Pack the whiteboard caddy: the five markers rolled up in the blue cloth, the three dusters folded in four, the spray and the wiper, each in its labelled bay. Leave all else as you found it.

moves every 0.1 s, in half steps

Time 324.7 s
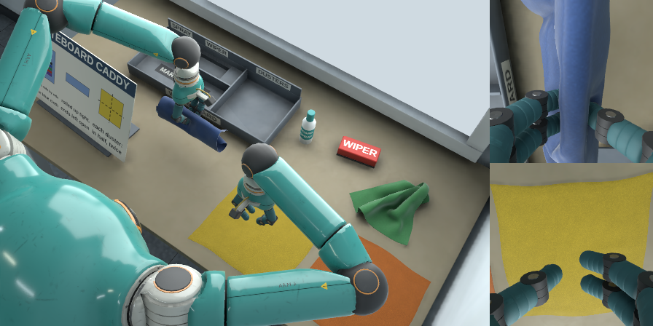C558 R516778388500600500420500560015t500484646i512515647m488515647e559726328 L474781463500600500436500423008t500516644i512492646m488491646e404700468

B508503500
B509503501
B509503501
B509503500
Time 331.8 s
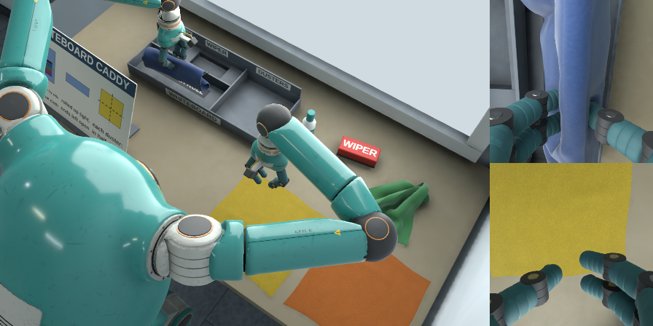C558 R524778412500600500420500560015t500484646i512515647m488515647e567726353 L459789517500600500443500418008t500516644i512492646m488491646e392706496

L497522497
L499522498
L499522498
L499520498
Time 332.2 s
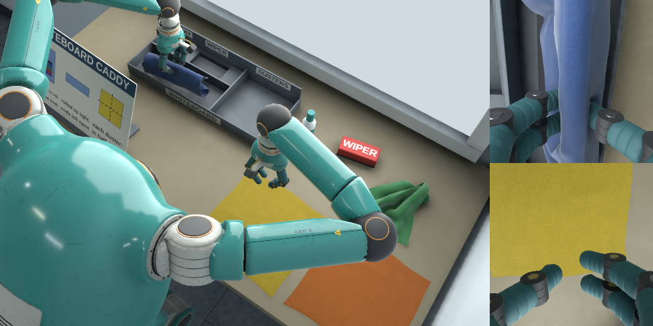C558 R524778412500600500420500560015t500484646i512515647m488515647e567726353 L458794516500600500443500418008t500516644i512492646m488491646e392708496

L499518498
L499518498
L499516498
L500514500
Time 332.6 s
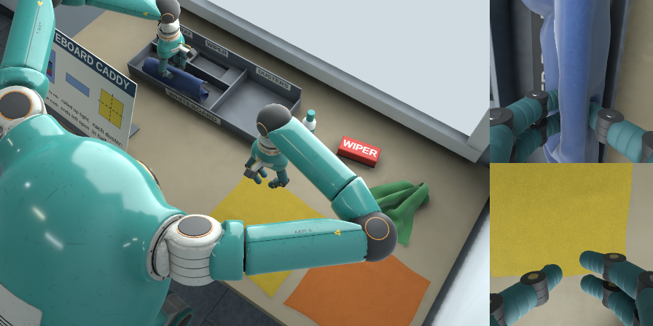C558 R524778412500600500420500560015t500484646i512515647m488515647e567726353 L458798516500600500443500418008t500516644i512492646m488491646e393710497

L501514502
L501512502
L501510502
L503508503
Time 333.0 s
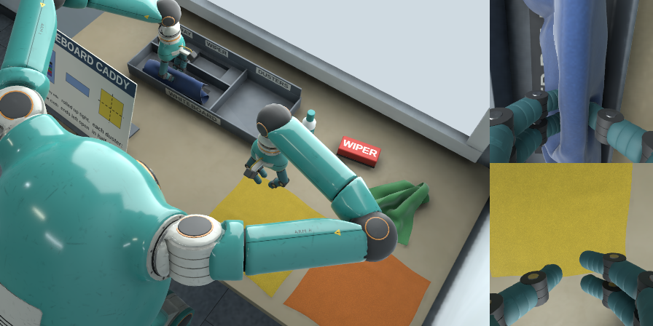C558 R524778412500600500420500560015t500484646i512515647m488515647e567726353 L458801516500600500443500418008t500516644i512492646m488491646e394712497

Le506498499
L501502502
hold
hold
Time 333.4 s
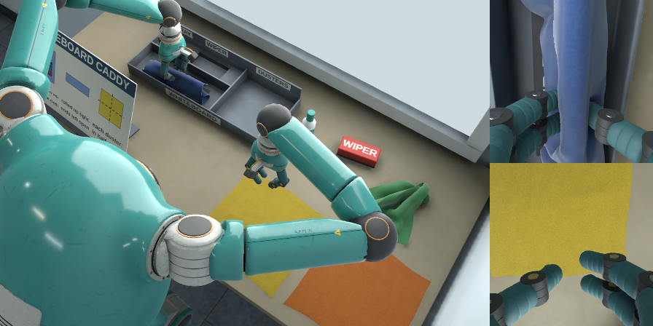C558 R524778412500600500420500560015t500484646i512515647m488515647e567726353 L459802517500600500443500418008t500516644i512492646m488491646e395712497

hold
hold
hold
hold
hold
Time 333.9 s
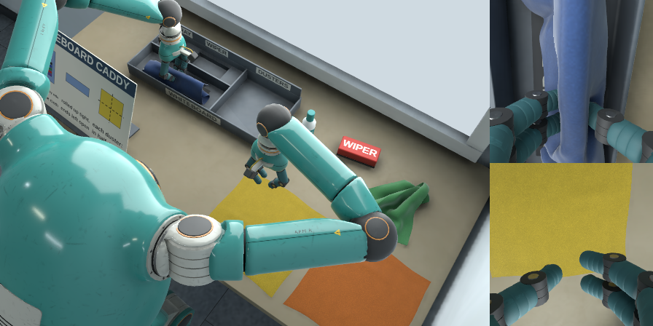C558 R524778412500600500420500560015t500484646i512515647m488515647e567726353 L459802517500600500443500418008t500516644i512492646m488491646e394712497

hold
hold
L501502502
L505502505498500501500
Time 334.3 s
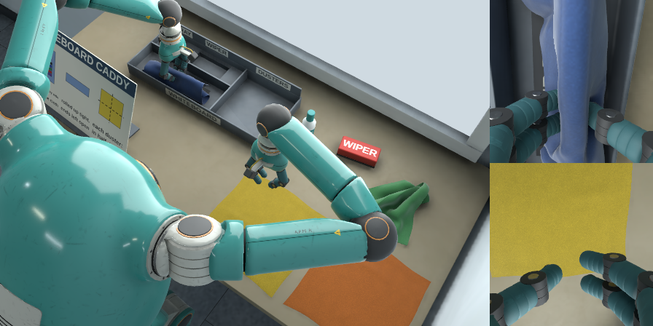C558 R524778412500600500420500560015t500484646i512515647m488515647e567726353 L459802517500600500443500418008t500516644i512492646m488491646e395712497

L506502508495500503500
L506504508495500503500
L504504507497500503500
L506504508498500501500
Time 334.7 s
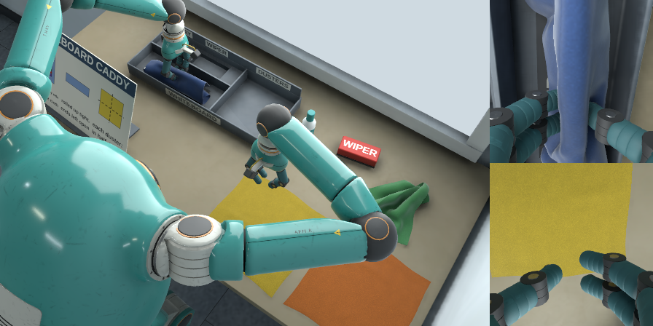C558 R524778412500600500420500560015t500484646i512515647m488515647e567726353 L460802518497600496444495418008t500516644i512492646m488491646e398713497

L506504508498500501500
L504506507497500503500
L504506507497500503500
L506508508498500501500
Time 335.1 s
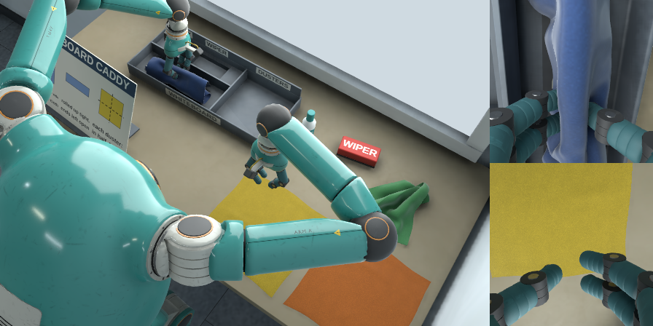C558 R524778412500600500420500560015t500484646i512515647m488515647e567726353 L461802519495600494444492418007t500516644i512492646m488491646e401715497

L506508508498500501500
L504510507497500503500
L506512508497500503500
L506512508498500501500
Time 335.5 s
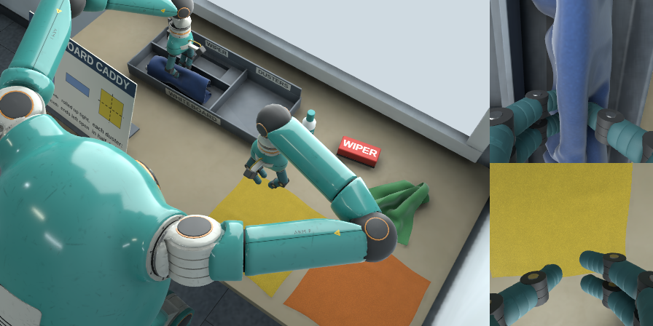C558 R524778412500600500420500560015t500484646i512515647m488515647e567726353 L462803521493599491444488418007t500516644i512492646m488491646e404717497

L504512507498500501500
L502510507
L503512505500500502500
hold
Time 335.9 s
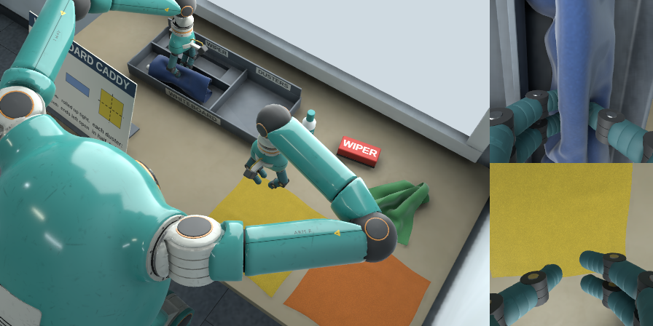C558 R523778412500600500420500560015t500484646i512515647m488515647e567726353 L463803521492599489444486418008t500517644i512492646m488491646e406718496

hold
hold
hold
hold
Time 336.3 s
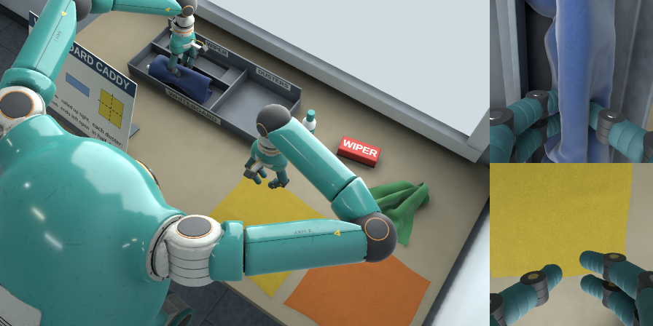C558 R523778412500600500420500560015t500484646i512515647m488515647e567726353 L463803521491599488444486418008t500517644i512492646m488491646e407718496

hold
hold
hold
hold
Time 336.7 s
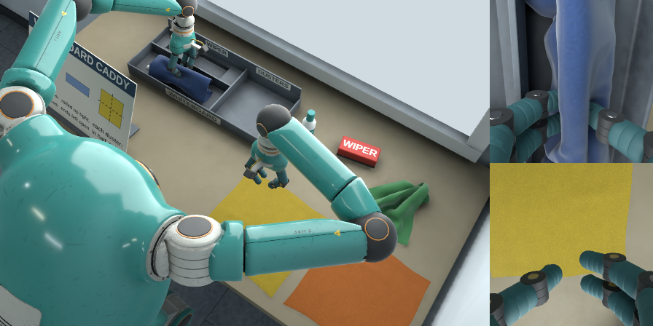C558 R523778412500600500420500560015t500484646i512515647m488515647e567726353 L463803522491599489444486418008t500517644i512492646m488491646e407718496

hold
hold
hold
L498508501
L498504500502500499500
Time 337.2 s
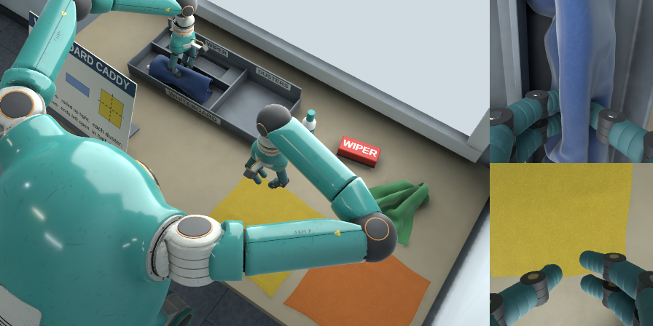C558 R524778412500600500420500560015t500484646i512515647m488515647e567726353 L463803522491599489444486418009t500518644i512492646m488491646e406718496

L498502500
L498500500502500499500
L500498500
L500500500
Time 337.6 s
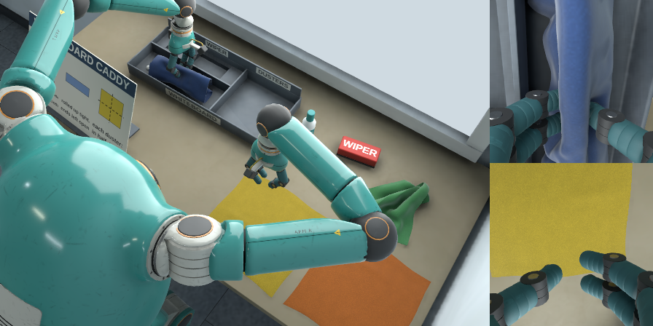C558 R524778412500600500420500560015t500484646i512515647m488515647e567726353 L463803521492599490444487418008t500517644i512492646m488491646e405718496

hold
hold
L500502500502500499500t500491497i500506498m500506497
Lt500501499i500494500m500495499
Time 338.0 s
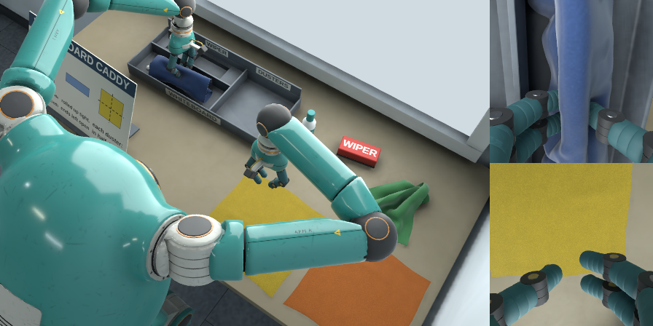C558 R524778412500600500420500560015t500484646i512515647m488515647e567725353 L463803521493599491444488418009t500517644i512492646m488491646e405717497

L499500498502500499500t500512501i500481501m500482500
L497500495503500497500t500516501i500478500m500479500
L497500495503500497500t500514501i500482500m500482500
L497500497503500497500i500487500m500487500
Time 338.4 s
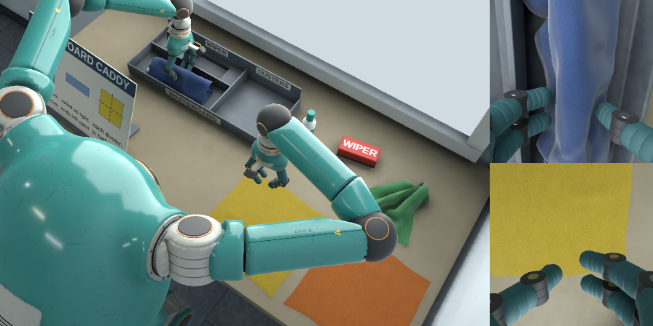C558 R524778412500600500420500560015t500484646i512515647m488515647e567725353 L462803520495600493444491418040t500531645i512474646m488474646e402716497

L498500500503500497500t500502500i500491500m500490500
L500500500505500497500i500492501m500492501
L500500500i500493501m500493501
L498500500502500499500m500494501
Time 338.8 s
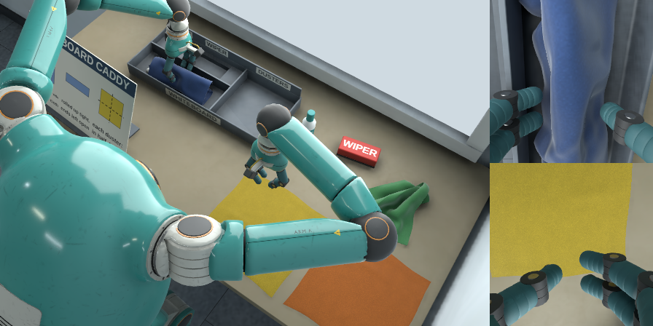C558 R524778412500600500420500560015t500484646i512515647m488515647e567726353 L462802520497600496444494418049t500533645i512468646m488468646e400715497

L498500500503500497500
L498500500503500497500
L499500498505500497500i500498500
L499498498i500499500m500499500
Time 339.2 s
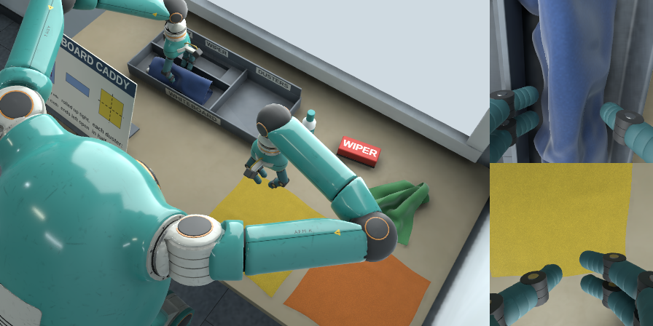C558 R524778412500600500420500560015t500484646i512515647m488515647e567726353 L461802519499600499443498418052t500533645i512464647m488464647e398714497

L499498498502500499500i500502500m500502500
L499498498i500504500m500504500
hold
hold
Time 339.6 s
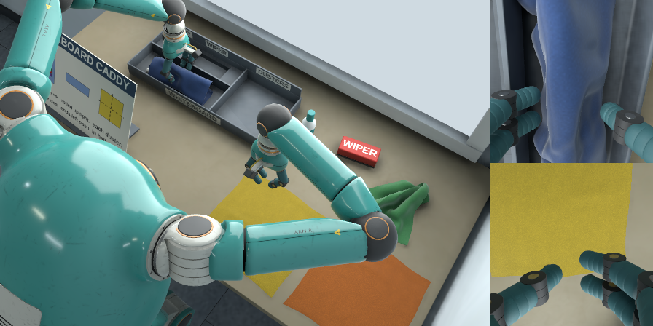C558 R524778412500600500420500560015t500484646i512515647m488515647e567726353 L461802519500600500443500418049t500533645i512467647m488467647e397713497

hold
L500498500t500505501i500496500m500496500
L500494500t500509501i500491500m500492500
L500490500t500508500i500492500
L500490500
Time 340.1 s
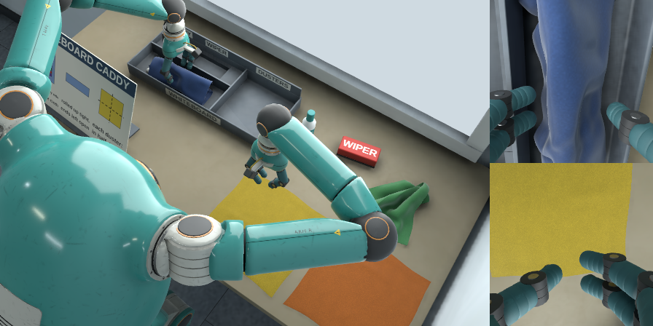C558 R524778412500600500420500560015t500484646i512515647m488515647e567726353 L461801519500600500443500418062t500540646i512461647m488461647e397713497

L500488500e499486498
L500488500
L498488500
L498488500
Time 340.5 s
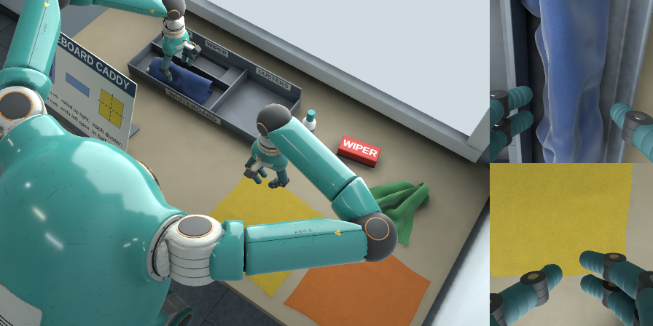C558 R524778412500600500420500560015t500484646i512515647m488515647e567726353 L461798519500600500443500418065t500542645i512459647m488460647e396710496

L500490500
hold
L500496500
L500498500
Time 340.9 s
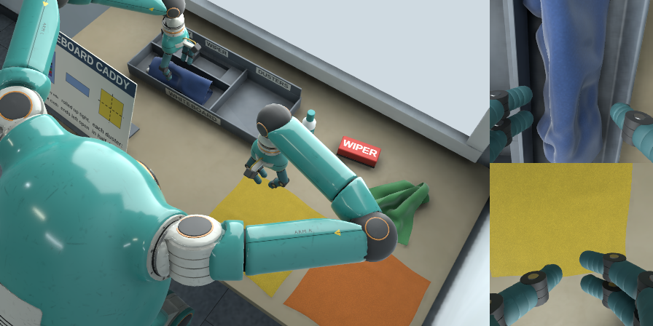C558 R524778412500600500420500560015t500484646i512515647m488515647e567726353 L461796519500600500443499417065t500542645i512459647m488460647e396710496

hold
hold
L500494500
L500486498
L500478498
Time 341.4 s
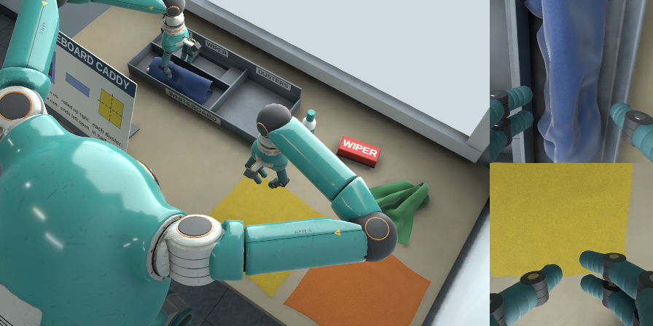C558 R524778412500600500420500560015t500484646i512515647m488515647e567726353 L461795519500600500443500418065t500542645i512459647m488460647e396709496

L500472500
L500468500
L500468500
L500470498
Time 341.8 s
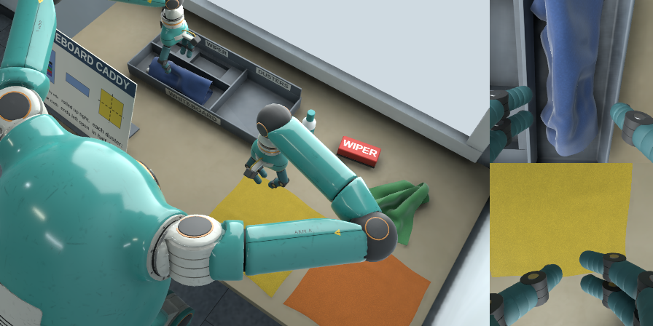C558 R524778412500600500420500560015t500484646i512515647m488515647e567726353 L461788519500600500444500417065t500542645i512459647m488460647e394706496

L500472498
L500476498
L502482500
L500490500
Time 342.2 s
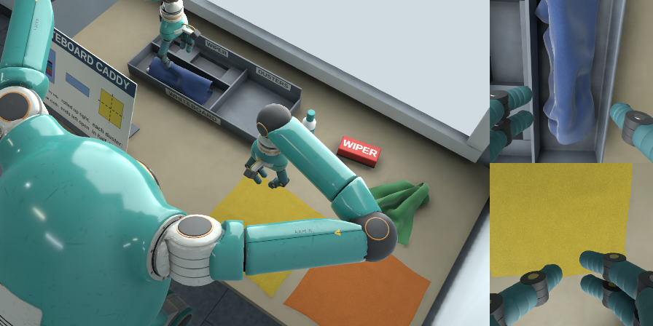C558 R524778412500600500420500560015t500484646i512515647m488515647e567726353 L461783518500600500443500418065t500542645i512459647m488460647e394704495

L500498500
hold
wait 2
R498502500500494500500t500496500i500504500m500504500 L507500489t500496500i500504500m500504500
R496502499500486500500t500488500i500512500m500512500 L516498475t500488500i500512500m500512500
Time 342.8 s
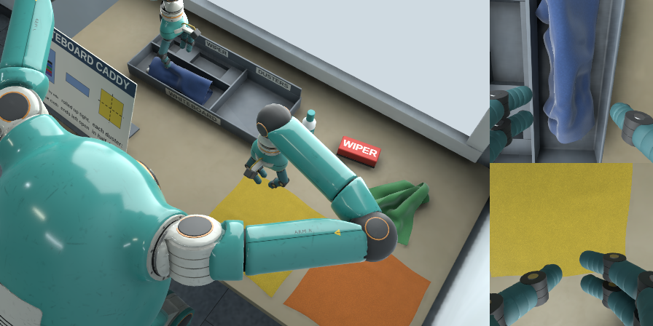C558 R523778412500600500419500559016t500483646i512516647m488516647e567726353 L462783518500600500444499417064t500541645i512460647m488460647e394704495

R496504499500476500500 L524496461t500488500i500512500m500512500e515488498
R495506497500470500500 L528496453500502498500t500498500i500502500m500502500e517486496
R493508496500470500500 L529496449t500494499i500505499m500505499
R492508498500470500500 L527498447500502500500t500498500i500502500m500502500
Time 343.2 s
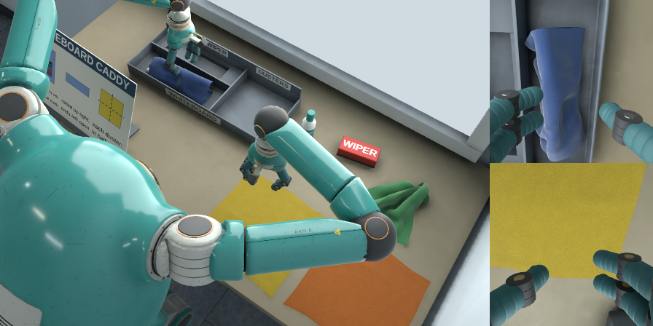C558 R522779411500600500409500541038t500472646i512527647m488527647e567727353 L468782508500600500443500418046t500532645i512469647m488469647e398702494

R494506499500468500500 L526498447t500493499i500506499m500506499
R495506497500468500500 L524498446500502500500t500498500i500502500m500502500
R495506497500468500500 L522498446t500496499i500503499m500503499
R494506499500470500500 L519498447500502500500t500501500i500500501m500500501
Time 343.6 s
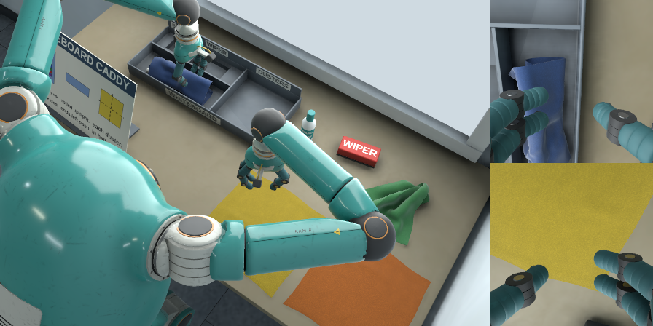C558 R521781411500600500402500518038t500472646i512527647m488527647e567728354 L473781496500600500442500419037t500527645i512473646m488473646e402700494

R494508499500470500500 L517500447
R495508497500468500500 L515500448498502500500t500502501e520488493
R495506497500468500500 L513498448
R495506497502468500500 L509498447500502500500i500500499
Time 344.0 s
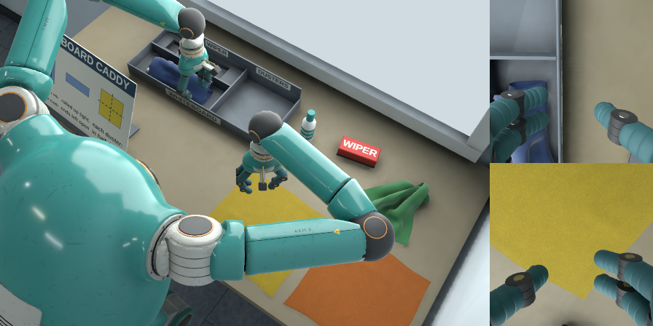C558 R520782410500600500400500494038t500472646i512527647m488527647e566729354 L477781484500600500441500420038t500528645i512473647m488473647e407698492

R495508497500468502500 L507502448m500500499
R495506497500470500500 L507502448
R495506497500470500500 L503502447
R495508497500468500500 L501504445
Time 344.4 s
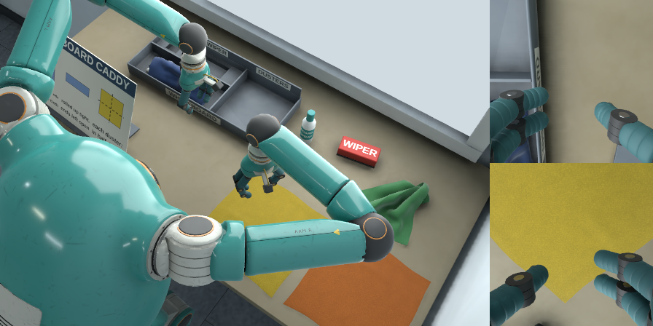C558 R519784410500600500405500470038t500472646i512527647m488527647e566730354 L478782473500600500440500420038t500528646i512473646m488473646e411697491

R495508497500468500500 L499506444
R497506497500470500500 L497508446e523490489
R497506497500470500500 L495510445
R495506497500468500500 L493510443
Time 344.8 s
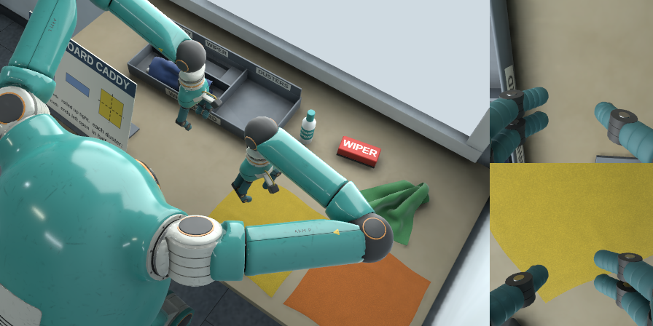C558 R518785409500600500414500448038t500472646i512527647m488527647e566731354 L477783460500600500440501420038t500528646i512473646m488473646e415695489

R495508497500468500500 L492510442
R497508497500470500500 L490510442
R497506497500470500500 L488512441
R497506497500470500500 L485512445
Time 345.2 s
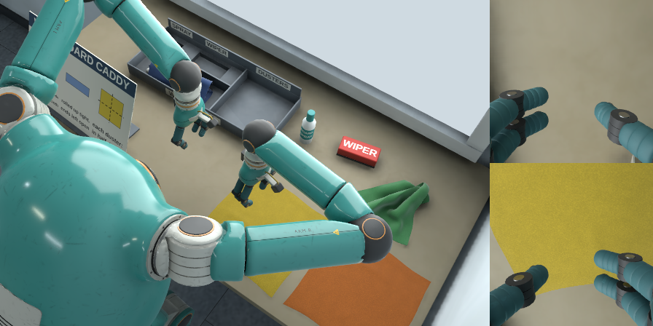C558 R517787408500600500429500429038t500472646i512527647m488527647e566732354 L475786447500600500440500420038t500528646i512473646m488473646e421695487

R497506497500474500500 L486510455e524492485
R496504499500482500500 L490508467e516496492
L494502482e510500494
R500500500500498500500
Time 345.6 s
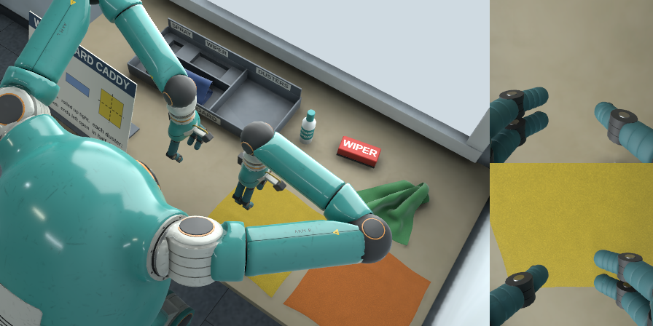C558 R516788408500600500440500420038t500472646i512527647m488527647e566733355 L473787440500600500440501420038t500528646i512473646m488473646e425694485

hold
hold
hold
B500496500
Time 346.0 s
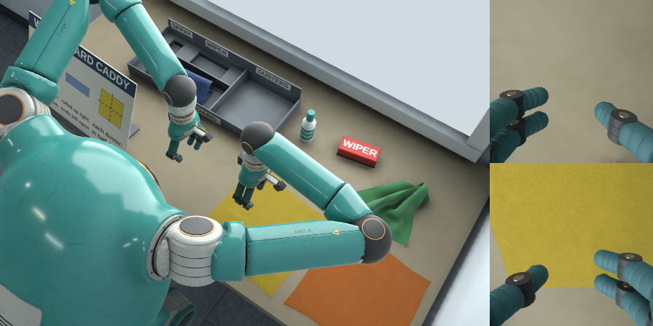C558 R516788408500600500440500420038t500472646i512527647m488527647e566733355 L473787440500600500440500420038t500528646i512473646m488473646e425694485

B499490500
B498484500
B498478501
B498473501
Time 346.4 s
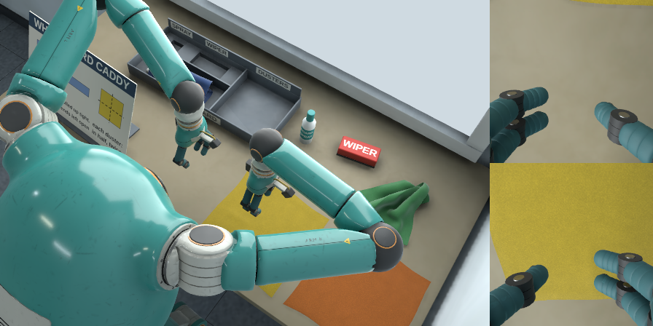C558 R522788403500600500440500420038t500472646i512527647m488527647e571733350 L479787435501600500440500420038t500528646i512473646m488473646e429694481

B498469501
B497467500
B497466500
B497468501
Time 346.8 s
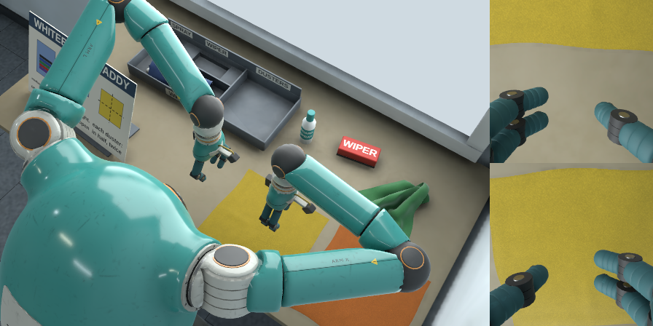C558 R533788393500600500440500420038t500472646i512527647m488527647e582733341 L490787425500600500440500420038t500528646i512473646m488473646e440694471

B497470501
B498473501
B498478500
B499483500
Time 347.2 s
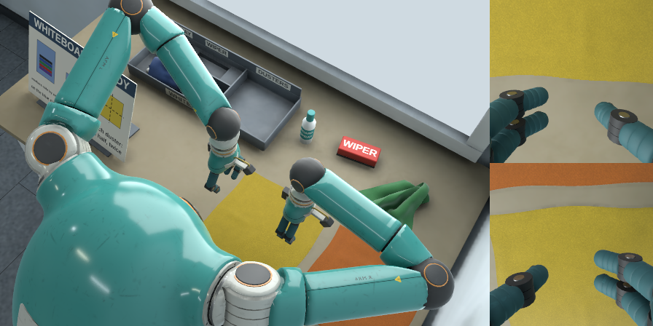C558 R541788386500600500440500420038t500472646i512527647m488527647e591733333 L498787417500600500440500420038t500528646i512473646m488473646e449694463

B499490500
hold
R498500501500500500500
hold
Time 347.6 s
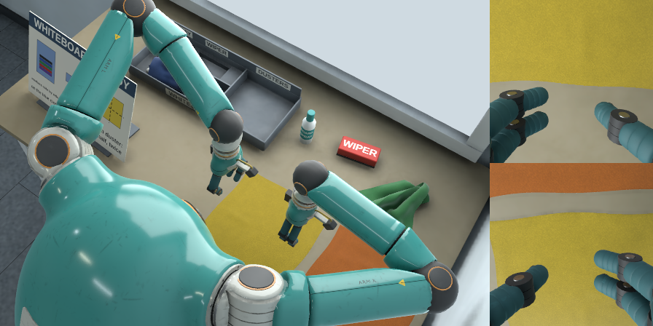C558 R542788385500600500440500420038t500472646i512527647m488527647e593733331 L499787417500600500440500420038t500528646i512473646m488473646e450694461

hold
hold
R503518495 L503518497
R507538489 L504538493
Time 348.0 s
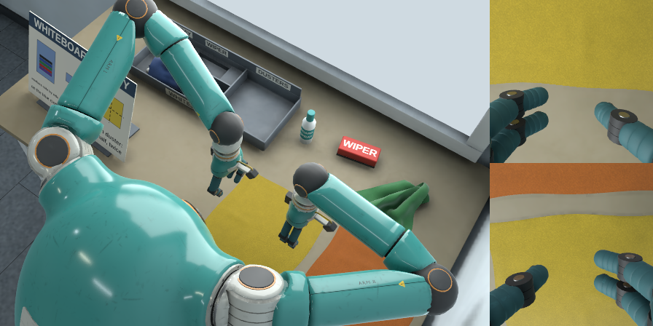C558 R542790384500600500440500420038t500472646i512527647m488527647e593733331 L499790416500600500440500420038t500528646i512473646m488473646e451695461

R510554486 L507556489
R513564482 L509566490
R510562486 L506562491
R506550491 L503550495500500500500e524528494
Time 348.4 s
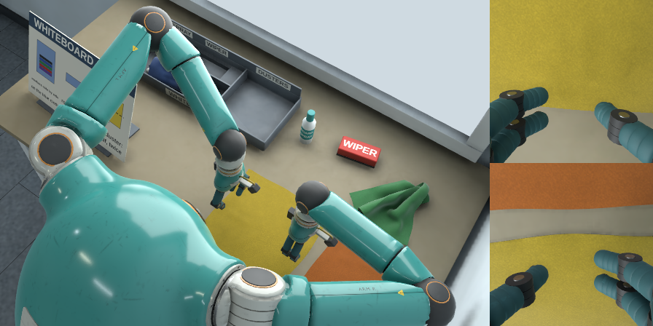C558 R545803381500600500440500420038t500472646i512527647m488527647e592739326 L501803414500600500440500420038t500528646i512473646m488473646e458704461

R503540497 L503540497
R500534498 L500534498
R499528498 L500528500
R500520500 L500520500
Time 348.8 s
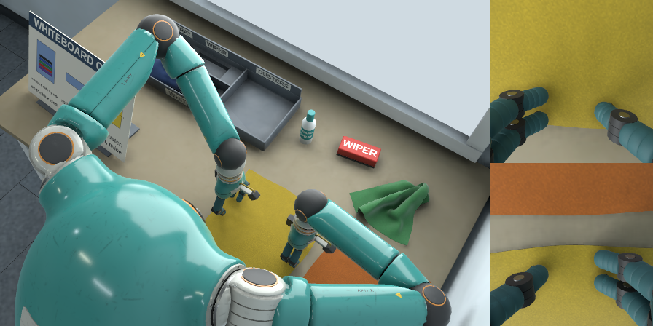C558 R545810380500600500440500420038t500472646i512527647m488527647e592743324 L501810414500600500440500420038t500528646i512473646m488473646e461709460

R500512500 L500512500
R500506500 L498506500
R500506500 Lm500500501
Li500500501
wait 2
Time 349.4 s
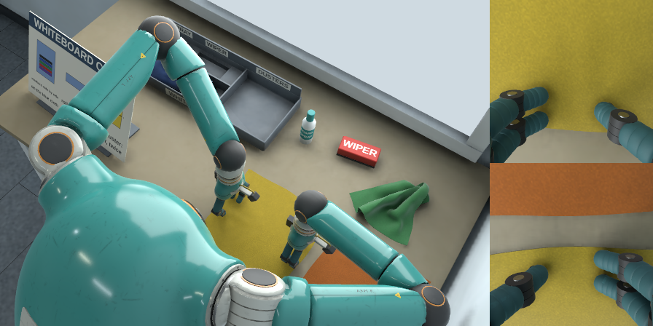C558 R545811380500600500440500420038t500472646i512527646m488527647e592744324 L501811414500600501440501420038t500528646i512473647m488473646e461710460

Rt500505500i500496500m500495500 Lt500495500i500505500m500505500
hold
Rt500505500i500496500 Lt500495500i500505500m500505500
Rt500505500i500496500m500495500 Lt500495500i500505500m500505500
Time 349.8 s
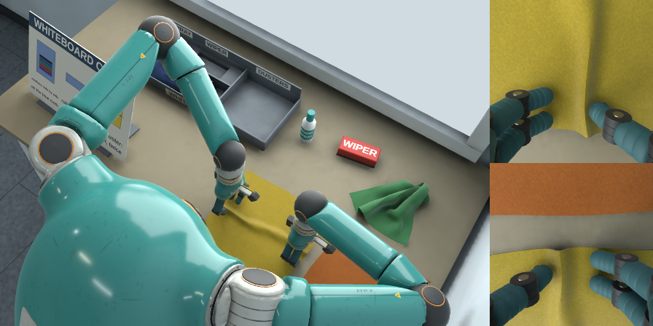C558 R545811381500600500440500420030t500476646i512523646m488523646e592744324 L501811414500600501440501420029t500523645i512478646m488478646e461710460

Rt500505500i500496500 Lt500495500i500505500m500504500
Rt500505500i500496501m500496501 L500504502t500495500i500505500m500504500
Rt500505500i500497501m500496501 Lt500495500i500505500m500504500
Rt500505500i500496501m500496500 Lt500495500i500504500m500504500
